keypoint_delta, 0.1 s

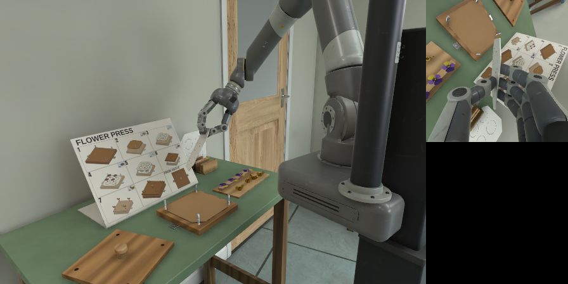R -33 237 1018, -56 78 -28, -80 -60 -7, 0, tips 0 -11 175, 30 9 177, 0 9 177, -30 7 178. Base. Camera 1279, -1 27 96, 100 3 0

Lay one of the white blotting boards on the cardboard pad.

R503519481492488481495485478t500518491i500492496m500492497r500489495 B500500500
